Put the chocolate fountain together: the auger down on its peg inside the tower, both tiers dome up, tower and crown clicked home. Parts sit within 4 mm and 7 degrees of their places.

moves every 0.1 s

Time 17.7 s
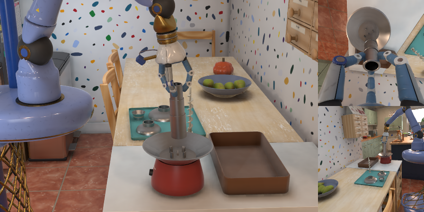C520 R513601571517598505527491596031t500477646i521513646m480512645e435502594

R504507490
R501506497500501499500
R500504499
hold
hold
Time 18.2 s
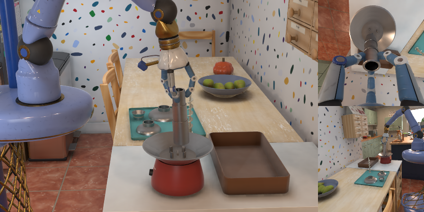C520 R514604568517598504528491596031t500477646i521513646m480512645e437503592

hold
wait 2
R500505502500500503500
R499511504499500506500
R500516504499500505500
R499519503500500503500
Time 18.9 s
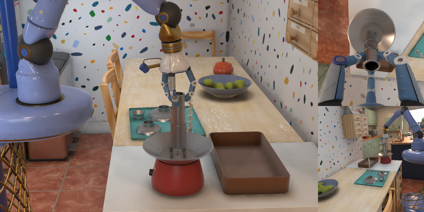C520 R514608570512599503529493596031t500477646i521513646m480512645e441505592

R499518501
R500516500
R500512501
R499510500t501530483i463476470m532480477
R499508500
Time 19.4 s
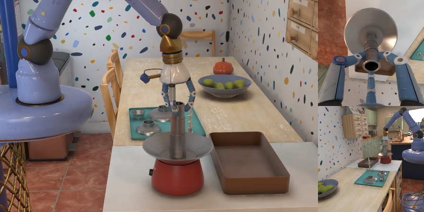C520 R514615570511599504529493596031t500477646i521513646m480512645e444508591

R500511500t501530483i464476471
R500512500i464478473m534480475
R500511500
hold
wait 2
R500506501t500524487i469480479m529482481
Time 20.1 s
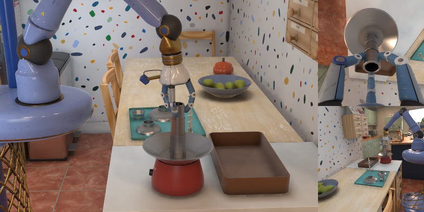C520 R514616570511599503529494596031t500478645i521514646m480512645e444508591

R500502501t500521490i473482484m525485485
R500500500t500519492i476484487m522487488
R500498500t500517493i478486488m520488489
R500497500t500516493i479487489m518489490
R500497500t500515494i480488490m517490491
Ri481488491m516491492
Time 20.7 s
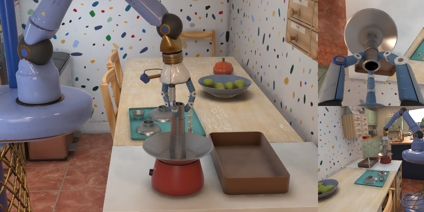C520 R514615570510599504529494596033t500476646i522513647m480512646e444508591

Rt500514494i481489491
Ri482489491m515491492
Rm515491493
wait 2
R500500500t500507498i491495497m508496497
R500499500t500499500i499500500m501500500
R500493500i501500500m499500500
R500485500t500499500i501501500m499501500
R499473502t500499499i501501499m498501499
R499466505t500498499i502501499m498501499
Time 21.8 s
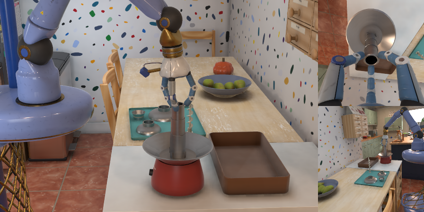C520 R514609570511599504529493596038t500474646i524515647m478513646e441506592

R499473515500500497500t500491500i507503500m492504500
R499484526499500492500t500486501i511506500m488507501
R498494539499500489500t500483501i514508500m484509501
R496501550499499487500t500487500i511506500
R496504554499499486500
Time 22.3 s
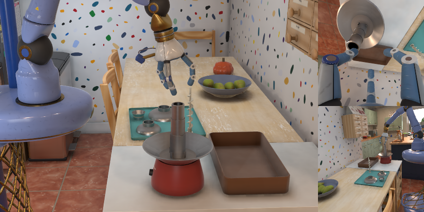C520 R513601587526597502527491596072t500455647i538522647m462522647e429498601

R496504554498500485500
R496506554499500486500
R496509554500499488500
R497511553503498493500i501500500
R498512553505498497500
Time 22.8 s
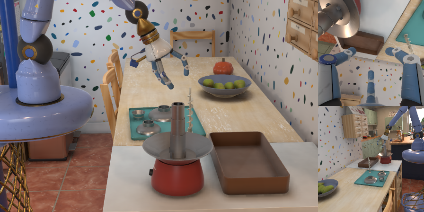C520 R512605616547588502523486596078t500452646i541524647m460523647e422495610

R498515551506498500500
R498517552507498501500
R498518551507498501500
R497519550506498501500
R497520550505498501500
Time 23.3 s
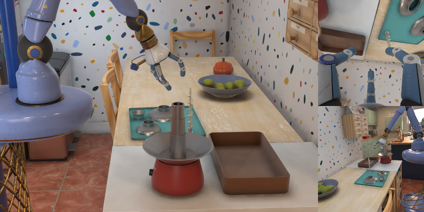C520 R510614644546588513521475595078t500452646i541523647m460523647e430499619

R498521550505498502500
R498522549505498503500
R498522549504498504500
R498522549504498504500
R498522548504498504500
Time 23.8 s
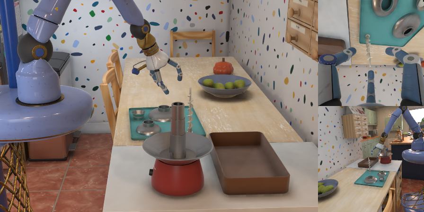C520 R509626671540589521519470593078t500452646i541523647m460523647e440506633

R499522548501498506500
R499522549497499509500
R499522550494499511500e512530540
R499521550492499513500
R499521550491499513500
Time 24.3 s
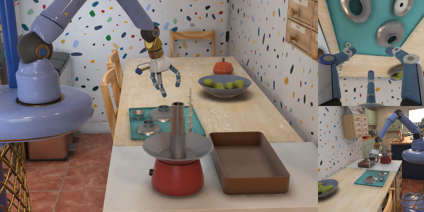C520 R508638698522596515522480596078t500452646i541523647m459523647e447521653

R500521549491500513500
R500520546492500514500
R500520539492499513500
R500523528495499508500
R500526519
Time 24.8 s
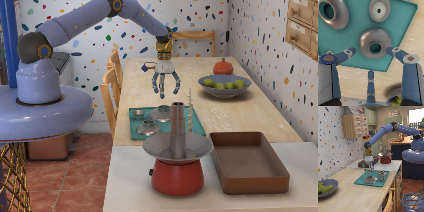C520 R506651719499600499523501597078t500452646i541523647m459523647e455551669

R500520511
R500513505
R500508501
R501504500
R501502500
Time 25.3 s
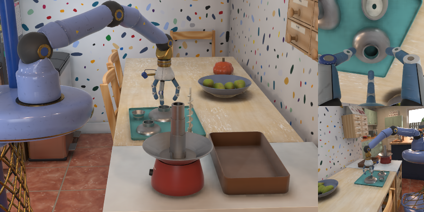C520 R506658722500600499523501597078t500452646i541523647m459523647e456558671

hold
hold
R500499499
hold
hold
